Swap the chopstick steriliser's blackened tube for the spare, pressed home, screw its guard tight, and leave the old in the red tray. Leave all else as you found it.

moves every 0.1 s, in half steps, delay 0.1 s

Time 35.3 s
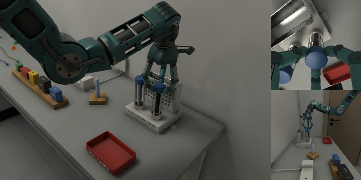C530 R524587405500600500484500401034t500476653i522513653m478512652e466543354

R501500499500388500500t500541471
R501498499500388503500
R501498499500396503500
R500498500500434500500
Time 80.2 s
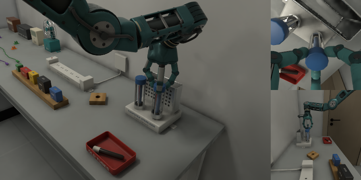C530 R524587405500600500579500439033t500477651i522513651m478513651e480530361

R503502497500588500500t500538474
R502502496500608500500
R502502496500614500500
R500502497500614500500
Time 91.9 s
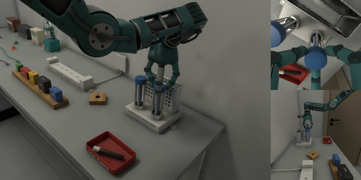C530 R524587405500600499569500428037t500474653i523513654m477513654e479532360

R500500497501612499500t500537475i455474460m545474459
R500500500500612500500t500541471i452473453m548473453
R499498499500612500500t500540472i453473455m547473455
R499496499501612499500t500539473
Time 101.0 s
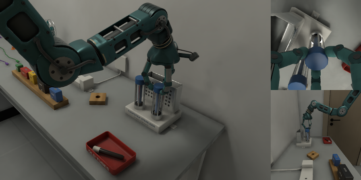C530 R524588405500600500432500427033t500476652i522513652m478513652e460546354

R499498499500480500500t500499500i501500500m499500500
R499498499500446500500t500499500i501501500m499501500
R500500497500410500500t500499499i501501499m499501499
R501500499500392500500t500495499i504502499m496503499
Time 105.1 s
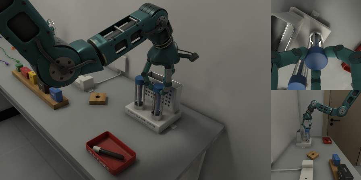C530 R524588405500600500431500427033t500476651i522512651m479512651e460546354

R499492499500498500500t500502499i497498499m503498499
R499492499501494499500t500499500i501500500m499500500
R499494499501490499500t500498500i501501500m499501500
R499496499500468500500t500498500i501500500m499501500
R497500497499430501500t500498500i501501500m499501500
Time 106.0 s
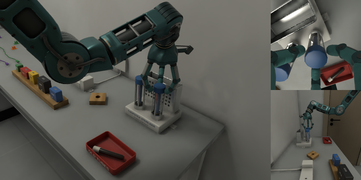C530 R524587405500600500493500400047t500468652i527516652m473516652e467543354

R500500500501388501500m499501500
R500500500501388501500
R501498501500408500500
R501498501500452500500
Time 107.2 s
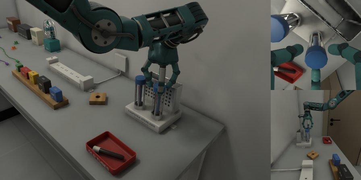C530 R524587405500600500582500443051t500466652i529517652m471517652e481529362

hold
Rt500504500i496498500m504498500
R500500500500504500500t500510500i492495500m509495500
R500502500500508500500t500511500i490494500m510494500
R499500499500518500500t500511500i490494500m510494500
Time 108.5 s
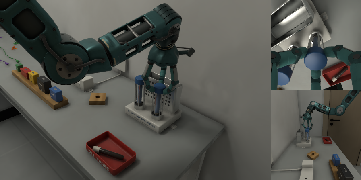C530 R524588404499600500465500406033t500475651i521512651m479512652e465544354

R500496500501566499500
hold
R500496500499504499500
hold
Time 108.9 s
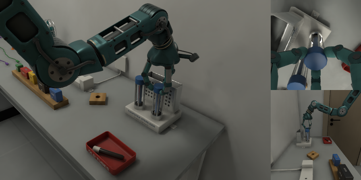C530 R524588404500600501431500427033t500475651i521512651m479512652e460546354

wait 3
R500494500
R500492500
hold
hold
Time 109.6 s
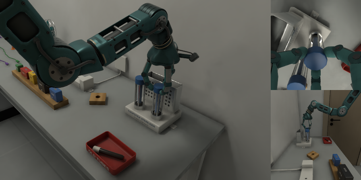C530 R524588405500600500431500427033t500475651i521512651m479512652e460546354

R497492500500498500500t500522489i472484482m528483482
R497492500500496500500t500502499i497498499m503498499
R500494500501492499500t500499500i501500500m499500500
R500494500501482499500t500499500m499501500
R499496499500446500500t500498500i501500500m499500500
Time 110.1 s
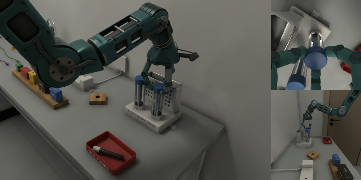C530 R524588405500600500433500426035t500474651i522513652m478513652e460546354

R497500497499410501500t500498500m499500500
R499504499499392501500t500494500i505503500m495503500
R503502500500388500500t500492501i507504500
R501500501501388501500t500494501i506503500m495503500
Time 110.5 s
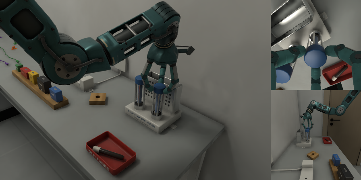C530 R523587404500600499484499401041t500470651i524514652m475514652e466543354

R500500500501388501500t500499501i503502500
R500500500500388500500
R500500500500396500500
R500498500501434501500
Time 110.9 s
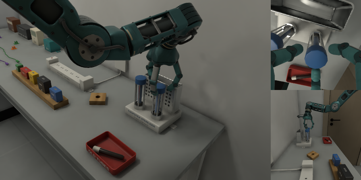C530 R524587404500600500563500422052t500466653i530517652m471517652e477534359

R500498500501476501500
hold
hold
R500500500
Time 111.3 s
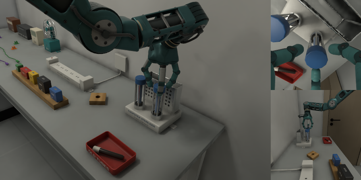C530 R524587405500600501583501444052t500466653i530517652m470517652e481529361

hold
Rt500506500i496497500m505497500
R500500500499502499500t500511500i491495500m510494500
R500500500499506499500t500512500i490494500m510494500
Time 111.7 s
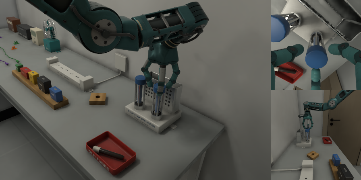C530 R524587405500600501583501444051t500467653i529517652m471517652e481529361

R500500500500510500500t500505500i490494500m509495500
R501500499500536500500t500502499i499499499m502499499
R501502499500574500500t500518492i480488489m522488488
R500502500500602500500t500534480i463479471m538478470
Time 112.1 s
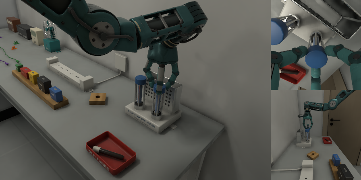C530 R524587405500600500575500433037t500474654i523513654m477513654e479531360

R499500499500612500500t500542471i454473457m547473455
R500500497500612500500
R500498497500612500500i455474459
R497498497499612499500
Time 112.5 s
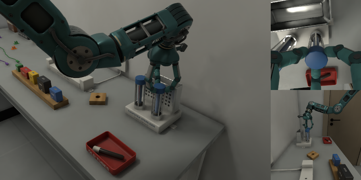C530 R524587405499600500505500400033t500476652i522513651m479512652e469541355

R497498497500612497500
R497498497501586499500
R499498499501542499500
R499498499499512499500
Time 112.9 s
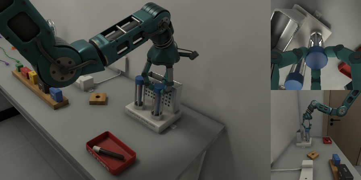C530 R524587405500600501435501424033t500476652i522513651m479512652e460546354

hold
hold
R499498499499498501500t500522489i473485484m528484483
R497498497500496500500t500499500i499500500m501500500
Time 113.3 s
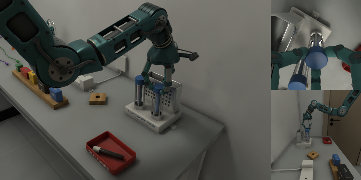C530 R524587405500600500431501428033t500476652i522513651m479512652e460546354

R497498497500492500500i501500500m499500500
R499498499500480500500t500499500i501501500m499501500
R499500499499446501500t500499500i501501500m499501500
R499500499499410501500i501501500m499501500
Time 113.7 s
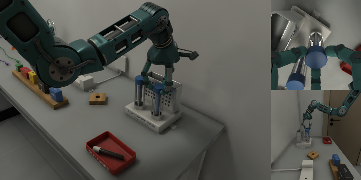C530 R524587405500600500437500423038t500473652i524514652m477513653e460546354

R501500499500392500500t500494500i506503500m494503500
R501500499501388499500t500493499
R500500500503386500500t500493499
R501498501501386501500t500497500
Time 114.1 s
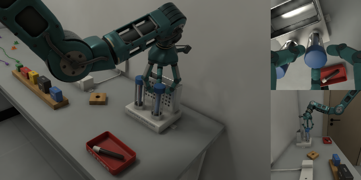C530 R524587404500600499505499400047t500468652i528516652m473516652e468542354

R504498502500388500500t500500501
R501500501500396500500
R499500501501434501500t500501500
hold
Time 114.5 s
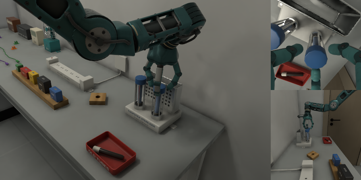C530 R524587404500600500576500435052t500465653i530517652m471517652e480531360

hold
R501498499499500499500
hold
R500500500
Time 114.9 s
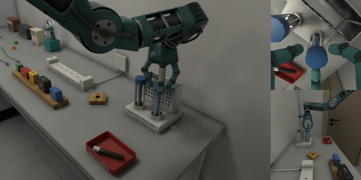C530 R524587404500600500583500444052t500466652i530517652m471517652e481529362

hold
Rt500503500i498499500m502499500
R500500500500502500500t500508500i493496500m507496500
R500500500500504500500t500512500i490494500m510494500
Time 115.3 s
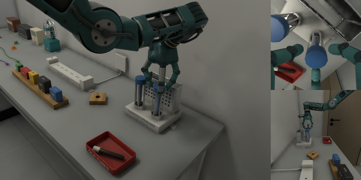C530 R524587405500600500583500444051t500466652i530517652m471517652e481529362

R500500500500508500500t500512500i490494500m511494500
R500500500500520500500t500503499i496498499m505497498
R501502499500554500500t500518491i477487487m524486486
R501502499500590500500t500532479i461477468m540477467
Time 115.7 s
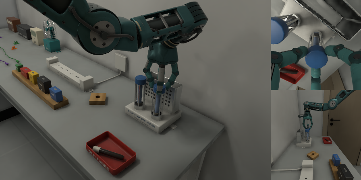C530 R524587405500600500578500438036t500475654i524514653m477513654e480530361

R501500499500610500500t500540472i455474457m545474456
R500500497501612499500t500538473i455474459m545474458
R500498497501612499500t500538474
R500498497500612500500
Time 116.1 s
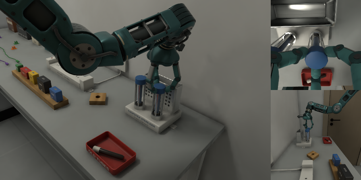C530 R524588405500600500516500401032t500476651i522513651m479512651e470540355

R500498497500614500500
R499498499499606499500
R499496499500566497500
R499496499500524497500
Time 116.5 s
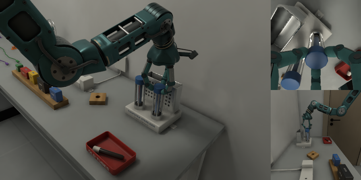C530 R524588405499600500447500415032t500476651i522513651m479512651e461546354

hold
hold
R500496497500498500500t500530483i463479473m536479473
R500496497500496500500t500511496i486492494m514492494
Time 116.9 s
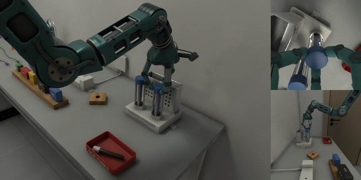C530 R524588405500600500431500428032t500476651i522513651m479512651e459546354

R500498497500492500500t500499500i500500501m500500501
R499498499500480500500t500499500i501500500m499500500
R497500497499446501500t500499499i501501499m499501499
R500500497499410501500t500499499i501501499m499501499
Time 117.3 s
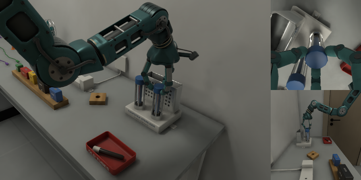C530 R524587405500600500435500424036t500474652i523513652m478513653e460546354

R501500499500392500500t500496500i504502500m494503500
R500500500500386500500t500494500i505503500m494504500
R500500500501386501500t500493501i504502501m495503501
R503500500501388501500t500496501
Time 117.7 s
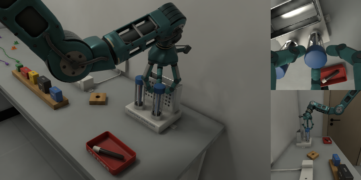C530 R524587404500600499505499400045t500469652i527515652m473515652e468542354

R503500500500390500500i501501501
R501498501500396500500
R499498501501434501500t500501500
R499498501501476501500
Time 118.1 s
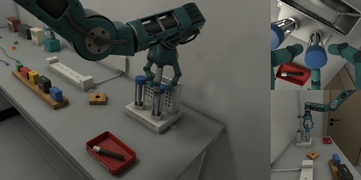C530 R524587404500600500570499428052t500465653i529517653m471517653e480531360

hold
hold
hold
hold
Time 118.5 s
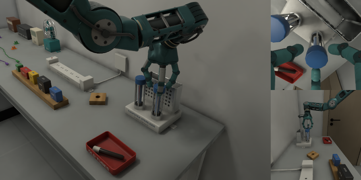C530 R523587405500600500583500444052t500466653i529517653m471517653e481529362

R501504501
R503504500
hold
hold
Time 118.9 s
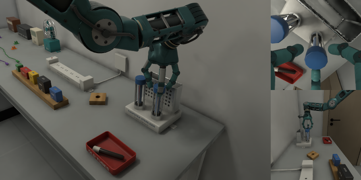C530 R524588405500600500582500443051t500466653i529517653m471517653e481529362

R500502500
hold
Rt500505500i496497500m504497500
R500500500500502500500t500511500i491495500m509495500
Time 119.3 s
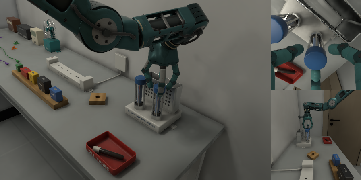C530 R524588405500600500582500443051t500466653i529517653m471517653e481529362

R500500500500506500500t500512500i489494500m511494500
R499500499500510500500t500503499i496498499m504498499
R499500499500526500500t500514493i482490490m519489490
R501502499500566500500t500528484i467481476m534480475
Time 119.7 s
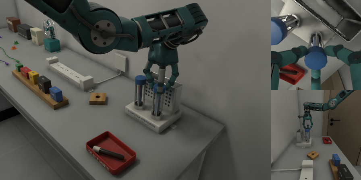C530 R524588405500600500579500438037t500473653i523513653m477514653e481529361

R501500499500598500500t500530483i464479474m536479474
R500498500499610499500t500531482i464479472m537479472
R500496500499612499500t500534479i460477467m540477467
R500496500501612499500t500537476i457475462m543475462
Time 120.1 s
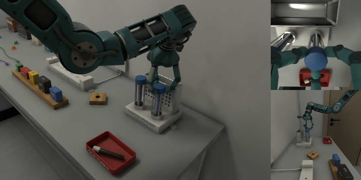C530 R524588405500600499520499402033t500476651i522512651m478513652e472538356

R499496499501612499500t500538475i456474459m545474459
R499496499501612499500
R500496500501594499500
R500496500501552499500
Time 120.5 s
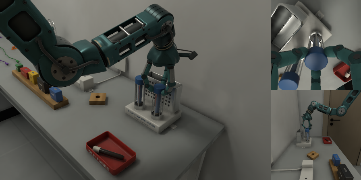C530 R524588405500600500442500418033t500476651i521512651m479512651e462545353

R500496500500516500500t500537476i456475461m543475461
Rt500532481i461477469m539477469
Rt500527485i466480476m534480476
hold
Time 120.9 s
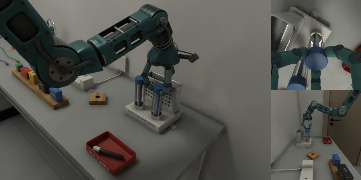C530 R524588405500600500431500427033t500476651i522513651m478512652e460546354

Rt500524488i470482480m530482480
Rt500511496i486492494m514492494
R500496500500498500500t500499500i499500500m500500501
R500496500500496500500i501500500m499500500
R500498500500492500500t500499499i501501499m499501499
R499500499500458500500t500499499i501501499m499501499
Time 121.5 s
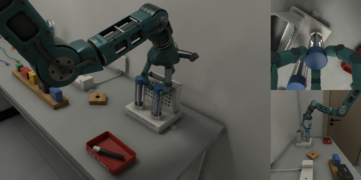C530 R524588405500600500433500426038t500473652i524514652m476514653e460546354

R499502499500418500500t500496500i503502500m497502500
R500502497500394500500t500493501i505503500m495503500
R501500499500388500500t500493501
R503500500500388500500t500496501m497502500
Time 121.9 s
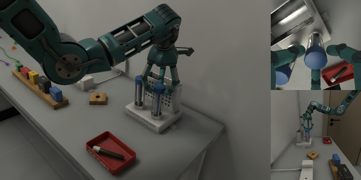C530 R524588404500600500488500401047t500468652i527516652m473516652e465544354

R501500501500392500500
R499500501501426501500
R500498500501468501500
hold
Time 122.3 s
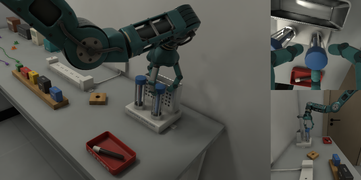C530 R524588405500600500549500413051t500466652i529517652m471517652e475536357

hold
hold
hold
R501502501500502500500t500504500i497498500m503498500
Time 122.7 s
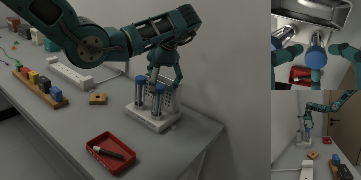C530 R524588405500600500550500414051t500466652i529517652m471517652e475536357

R500502500500504500500t500510500i492496500m508495500
R500500500500506500500t500512500i491495500m510494500
R500500500500512500500t500511500i491495500m510494500
R500500500499550499500t500501499i500500501m501499499
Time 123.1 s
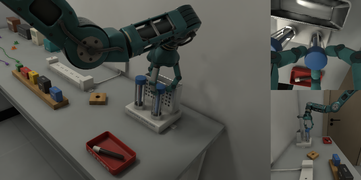C530 R524588405500600500547500412037t500474653i523513652m476514653e475536357

R501500499499590499500t500516492i481489490m521488489
R501502499500608500500t500532481i464479473m538478471
R500500500500612500500t500541471i455474457m546473456
R499498499500612500500t500537476i459476465m542475463
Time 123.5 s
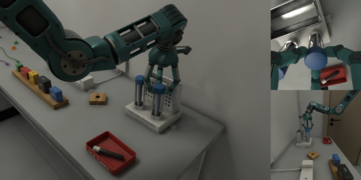C530 R524588405499600499485499401034t500475652i522512651m478513652e467542354

R499498499501604499500t500539473i456475460m545474458
R499496499501568499500t500538474
R499498499500530497500
hold
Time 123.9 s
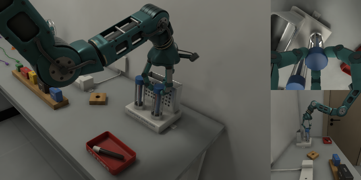C530 R524588405500600500434500425033t500477651i521512651m478513651e460546354

R499498499500506500500
hold
hold
hold
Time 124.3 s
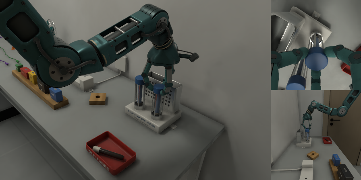C530 R524588405500600500434500425033t500477651i521512651m478513651e460546354

hold
R499498499500504500500t500521490i474485484m527484484
R499496499500502500500t500501500i499500500m501500500
Rt500499500i501500500m499500500
Rt500499500i501501500
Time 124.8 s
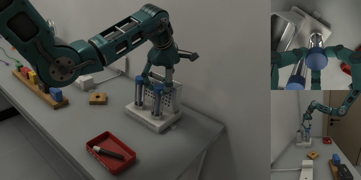C530 R524588405500600500435500424034t500476651i522513651m477513652e460546354

Rt500499499i501501499m500500499
R497494500t500498500i501501500m499501500
R494472497500500497500t500491500i508504500m492504500
R489448488503498494500t500484501i512507501m488507501
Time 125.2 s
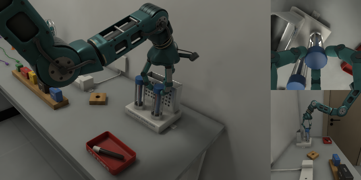C530 R524588405500600500433500426039t500473651i524514651m476514652e460546354

R475448477509494486500
R461460465513492479500t500493500m494503500
R453468459516490476500t500499500
R453470456518490475500
